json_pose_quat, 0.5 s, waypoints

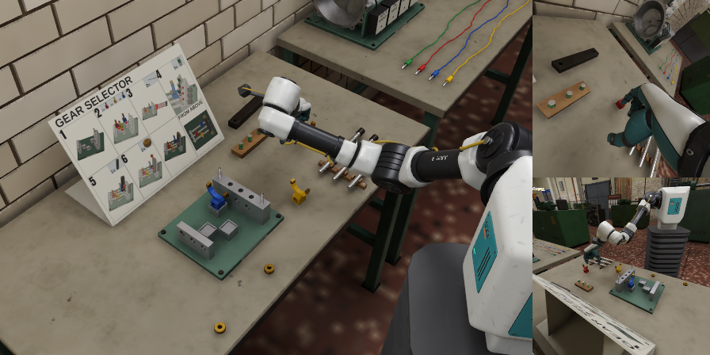R 441 -571 956, -1 0 -100, -19 -98 0, 44, tips 15 7 125, 15 87 126, 6 44 75, -10 40 66, -21 39 59. Base. Camera 343 569 1954, 9 -69 -72, -99 -14 1
{"arm": {"position": [0.441, -0.571, 0.956], "rotation": [0.001, -0.995, 0.096, 0.003], "gripper": 0.044, "thumb": [0.015, 0.007, 0.125], "index": [0.015, 0.087, 0.126], "middle": [0.006, 0.044, 0.075], "ring": [-0.010, 0.040, 0.066], "little": [-0.021, 0.039, 0.059]}, "base": [0.000, 0.000, 0.000]}

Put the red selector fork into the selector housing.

{"arm": {"position": [0.389, -0.654, 0.938], "rotation": [-0.002, -0.951, 0.309, 0.004], "thumb": [0.015, 0.006, 0.124], "middle": [0.006, 0.044, 0.074]}}
